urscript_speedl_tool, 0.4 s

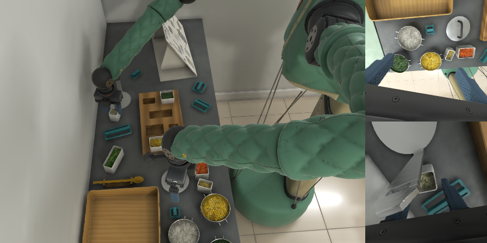R -322 1149 907, 1 100 0, 99 -1 -16, 54. L -13 890 434, 0 100 0, 24 0 97, 110. Base. Camera 2017, 0 81 59, 100 1 0

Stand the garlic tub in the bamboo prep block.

speedl(in_tool([-0.003, -0.001, 0.063, 0.00, 0.00, 0.00]), a=5) # right
rq_move(130) # right
speedl(in_tool([0.000, -0.001, 0.000, 0.00, 0.00, 0.00]), a=5) # left
rq_move(0) # left
set_base([0.000, 0.000, 0.000])
